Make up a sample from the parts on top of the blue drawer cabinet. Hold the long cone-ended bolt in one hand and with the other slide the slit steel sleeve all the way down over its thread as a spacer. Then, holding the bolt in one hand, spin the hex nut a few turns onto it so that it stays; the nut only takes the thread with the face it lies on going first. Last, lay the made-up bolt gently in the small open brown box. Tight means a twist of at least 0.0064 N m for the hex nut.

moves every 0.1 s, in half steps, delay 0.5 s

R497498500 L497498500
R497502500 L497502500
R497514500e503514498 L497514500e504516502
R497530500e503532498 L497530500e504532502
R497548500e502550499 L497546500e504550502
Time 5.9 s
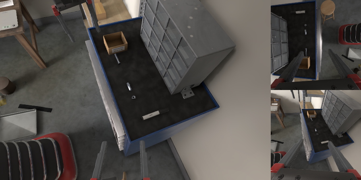C564 R500607265504561579600492501080e453587205 L465610354521597485411512456080e405559359

R497560500e501560502 L499560498e503558500
R497564500e501562504 L499564498e503564498
R497556500e501556502 L497556500e501554502
R496550501e502552499 L496550501e503552500
R496548501e503550498 L496548501e502550503
R497552500e502552499 L497552500e503554500
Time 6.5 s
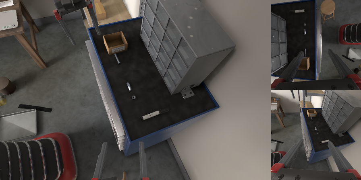C564 R500611265504561579600492501080e453591205 L465615354521597485411512456080e405564359

R498550501e503550498 L497550500e503552500
R498546501e503548498 L497546500e504550502
R497536500e505542493 L497536500e505546503
R496522498e504526492 L497522500
hold
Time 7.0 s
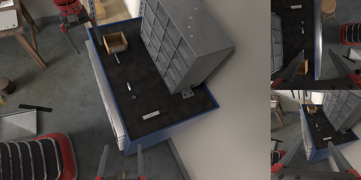C564 R500626265504561579600492501080e453606205 L465629354521597485411512456080e404579359

R497500500
hold
hold
hold
R499502506501492494460 L508502504494516489460e492502519
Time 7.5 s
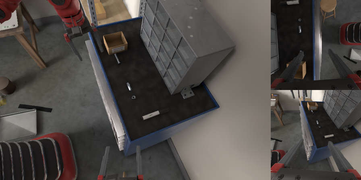C564 R500634265504561579600492501080e453614204 L465638354521597485411512455080e405587360

R501506514500484487460 L516506508489532476460e480518536
R503514526498472478460 L526510517483554460460
R503516539497466474462e527478502 L532514521483570447462e471560561
R505520545498464471500e531468504 L537518524485578436500e474572567
R506522546498464471500e528470513 L535518526491578431500e475562568
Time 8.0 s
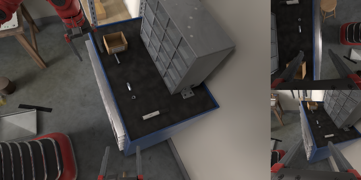C564 R500634265504561579600492501080e453614204 L465638354521597485411512456080e405587359

R504524548498466471500e527472522 L537518524499576424500e481560560
R505522552498468471500e526470530 L536518523506572421500e495570552
R505526555497472474500 L537518524517568418500
R508524555496476475500 L535522521524564420500
R504526560495480478500 L533526520534560420500
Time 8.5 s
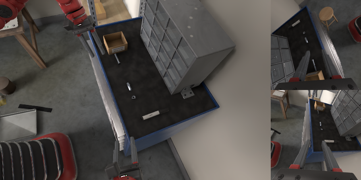C564 R501638272496562578594476524038e458611204 L472641358539583461409541495038e400595370

R505526565495484481500 L532524518543558423500
R505526568496490482500 L529524518553554425500
R503526569496494488500 L526522517562550430500
R500526568495500491500 L525524516570548437500
R500526568495506497500 L523524513576546445500
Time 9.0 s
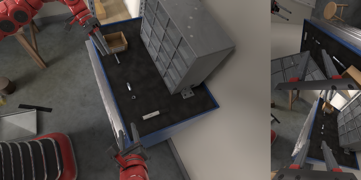C564 R503645285490565575579459546038e464606213 L481646363555558440462581544038e400613381

R500526568494510499500 L520524512582546456500
R500524568494516502500 L517522512588546463500
R499526567494520505500 L514522512591548474500
R501524566493524508500 L513522507593548483500
R500522564494528512500 L508522504593548495500
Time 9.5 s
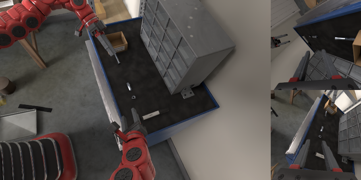C564 R504651300492568573573454551038e466605225 L488652367560556443525555580038e404618380

R500522561494530515500 L507522505592548504500
R499520560492532516500 L507520505592548514500
R498520555492534516500e495480568 L502522503590550523500
R498518555492536519500e494486566 L501518502589550532500
R497520554493538521500e492494565 L497520502586548541500
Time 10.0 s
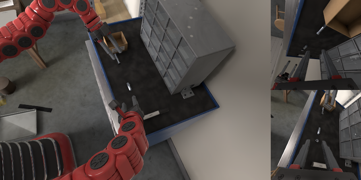C564 R505657315498571570581460542038e466602237 L491657369556576466561490579038e412620369

R495524555493540523500e493500569 L496520498584546548500
R497522554492540522500e492498570 L494520499579542552500
R496522544494532518500e495504558 L492522496564536549500
R495518532496524514500e496504544 L492518499548524538500
R497510515498516507500e498508527 L492512499529514523500
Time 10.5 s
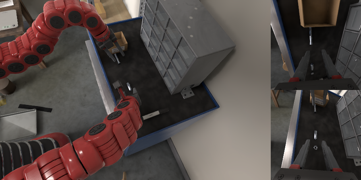C564 R505662328504575566594475522038e464598251 L492662371536593506588464532038e426617347

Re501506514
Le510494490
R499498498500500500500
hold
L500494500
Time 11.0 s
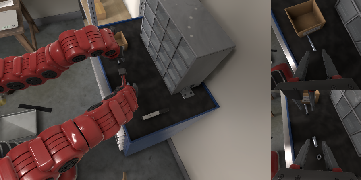C564 R504667337508578562599488502038e463599262 L491667371512590541599488497038e437616326

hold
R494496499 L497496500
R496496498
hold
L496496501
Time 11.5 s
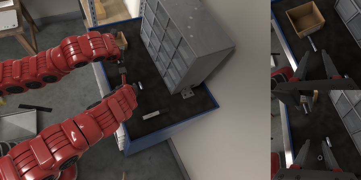C564 R505667337509578562599489501038e463600262 L491667371511590543599489496038e437616324

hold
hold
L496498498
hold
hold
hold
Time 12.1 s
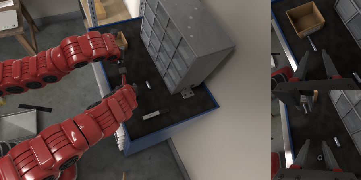C564 R505667337509578562599489501038e463600262 L491667371511590543599489496038e437616324

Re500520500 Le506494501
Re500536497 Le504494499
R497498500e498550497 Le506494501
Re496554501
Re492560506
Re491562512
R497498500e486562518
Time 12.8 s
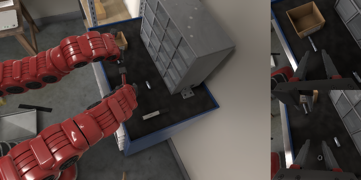C564 R505667337509578562599489501038e463600261 L491667371511590543599489496038e437616324

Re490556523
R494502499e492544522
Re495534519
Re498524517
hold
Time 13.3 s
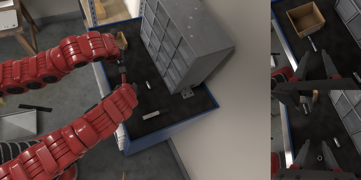C564 R505667338509578561599488501038e461611261 L490667371511590543599489497038e437616324

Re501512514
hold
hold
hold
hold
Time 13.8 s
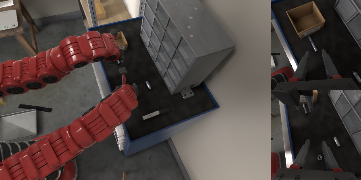C564 R504667337509578562599489501038e458623266 L490667370511590543599489496038e437616324

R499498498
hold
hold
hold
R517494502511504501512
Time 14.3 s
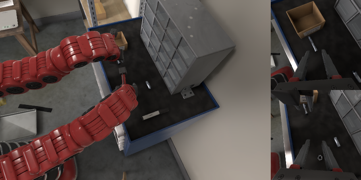C564 R504667337509578562599489501038e458624267 L490667370511590543599489496038e437616324

R538490506521508501500
R567488508534518501500
R584484510542528498500
R590490508540542496500
R583496506532550492500
R563504506521546491500
R541514503514534492500
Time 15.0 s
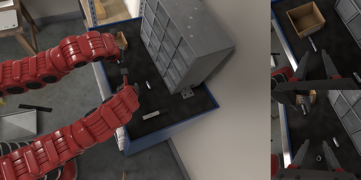C564 R508667338510574567599489497050e461623264 L490667371511590543599489496038e437616324

R520512502508520494500
hold
hold
hold
hold
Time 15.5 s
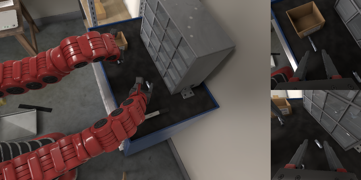C564 R526667340532557576594491467050e460631262 L490667370511590543599489496038e437616324

hold
hold
hold
R496494501
hold
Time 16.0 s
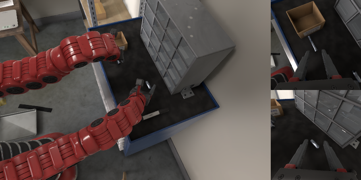C564 R528668340538554575592490461050e458634263 L490667370511590543599489496038e437616324

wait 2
R502506509500500500497 L502512506501498502492
R508518517e515478516 L506526511501496502500
R509528518e519474518 L507536512
R506530513e515478516 L506536511
R502522503499502498500e511482504 L501530507
R497514500e508488504 L498522501
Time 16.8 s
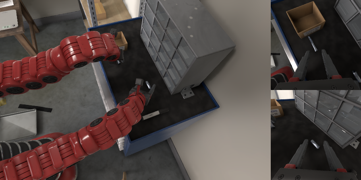C564 R527668340538554575592490461050e458633263 L490667371511590543599489496038e437616324

R495512497 L496512498
L496506498
L497502500
R496498498
R496498498500500500460 L498500501500500500470
